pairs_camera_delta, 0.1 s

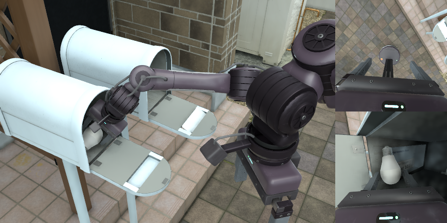R -229 68 1080, -53 48 70, -74 -67 -10, 66. L 142 148 557, 1 78 62, -22 -61 76, 110. Camera 1835, 0 -78 -63

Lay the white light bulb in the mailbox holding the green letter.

R: position x=+0 y=+0 z=+0 rotation rx=+0.0 ry=+0.0 rz=+0.1 grip=-3 | L: position x=+0 y=+0 z=+0 rotation rx=+0.1 ry=+0.0 rz=+0.0
